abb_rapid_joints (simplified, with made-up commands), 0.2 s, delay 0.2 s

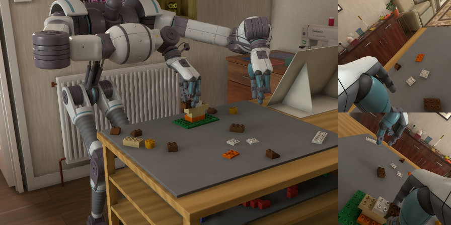R joints 121 32 -92 124 50 -91 94, 646 29 99, 0 0 -100, 100 -2 0, 12, tips 21 35 153, 23 81 154, 9 56 79. L joints 105 43 -62 92 68 -70 15, 864 165 140, 0 -1 -100, -87 50 0, 23, tips 21 -28 153, 22 -88 155, 9 -55 92. Torso joints 349. Base. Camera 1788 -887 546, -77 55 -32, 59 81 -2
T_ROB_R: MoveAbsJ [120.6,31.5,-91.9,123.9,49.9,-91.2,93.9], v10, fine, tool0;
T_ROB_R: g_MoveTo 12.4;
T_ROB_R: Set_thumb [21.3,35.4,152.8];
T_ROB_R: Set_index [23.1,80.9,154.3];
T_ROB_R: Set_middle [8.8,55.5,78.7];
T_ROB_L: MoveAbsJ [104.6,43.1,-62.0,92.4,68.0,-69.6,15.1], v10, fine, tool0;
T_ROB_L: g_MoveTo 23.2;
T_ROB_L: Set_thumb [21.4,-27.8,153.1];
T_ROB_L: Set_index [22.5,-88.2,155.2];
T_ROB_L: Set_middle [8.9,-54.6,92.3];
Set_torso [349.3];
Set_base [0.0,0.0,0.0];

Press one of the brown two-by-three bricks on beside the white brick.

T_ROB_R: MoveAbsJ [119.6,31.4,-92.4,123.6,48.6,-90.9,94.1], v40, fine, tool0;
T_ROB_R: g_MoveTo 0.0;
T_ROB_R: Set_thumb [24.4,59.2,145.8];
T_ROB_R: Set_index [27.0,57.6,146.9];
T_ROB_R: Set_middle [8.8,55.6,78.6];
T_ROB_L: MoveAbsJ [104.6,43.0,-62.0,92.2,68.0,-69.6,15.0], v10, fine, tool0;
T_ROB_L: g_MoveTo 22.9;
T_ROB_L: Set_thumb [21.3,-28.0,153.1];
T_ROB_L: Set_index [22.4,-88.1,155.1];
T_ROB_L: Set_middle [8.8,-54.5,92.2];
